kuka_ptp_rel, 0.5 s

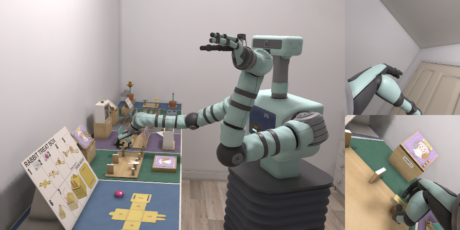R joints 35 49 3 48 61 -64 14, 561 -596 46, 0 0 -100, 94 -33 0, 10, tips 15 23 90, 14 56 92, 5 36 62. L joints 78 14 22 122 11 -104 100, 490 315 676, 98 -17 9, -13 -94 -33, 81, tips 13 10 103, 18 -89 104, 3 -89 105. Torso joints 293. Base. Camera 838 1103 709, -30 -92 -26, -95 30 4

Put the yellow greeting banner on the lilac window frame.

R: PTP_REL {A1 0.03, A2 -0.01, A3 -0.01, A4 -0.05, A5 0.00, A6 0.02, A7 -0.03}
R: GRIP(1.4)
R: SET_thumb({thumb_x -0.1, thumb_y 5.5, thumb_z -0.4})
R: SET_index({index_x 0.7, index_y -8.3, index_z 0.2})
